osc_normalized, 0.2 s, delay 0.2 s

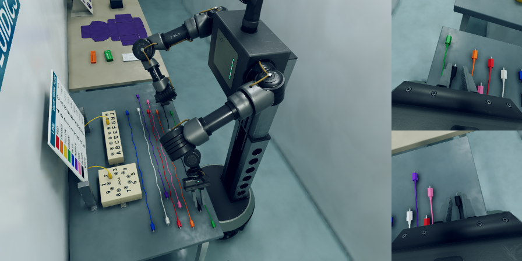R 326 -345 46, 2 -64 -77, -100 -3 0, 23. L 322 367 47, -1 64 -77, 100 1 0, 23. Base. Camera 596 909 1155, -26 -63 -73, -95 30 8

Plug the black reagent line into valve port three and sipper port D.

[0.003, -0.008, -0.089, -0.011, -0.009, -0.014, 0.58, -0.009, 0.000, -0.104, -0.011, -0.008, -0.028, 0.58, 0.000, 0.000, 0.000]
